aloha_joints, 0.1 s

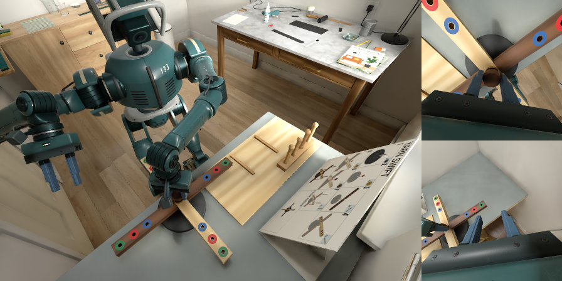R joints 108 77 -73 129 -104 93 59, 434 -332 255, 68 -12 -72, -18 -98 -1, 43. L joints 100 -11 -93 45 -79 93 18, 527 -89 105, 0 0 -100, -62 -78 0, 37. Torso joints 248. Base. Camera 849 -111 716, -58 27 -77, 48 88 -5
[1.742, -0.195, -1.628, 0.792, -1.385, 1.626, 0.319, 0.34, 1.890, 1.346, -1.278, 2.244, -1.809, 1.618, 1.025, 0.39, 0.248, 0.000, 0.000, 0.000]

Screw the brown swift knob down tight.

[1.734, -0.190, -1.613, 0.793, -1.398, 1.627, -0.058, 0.26, 1.889, 1.345, -1.278, 2.244, -1.809, 1.618, 1.025, 0.39, 0.248, 0.000, 0.000, 0.000]
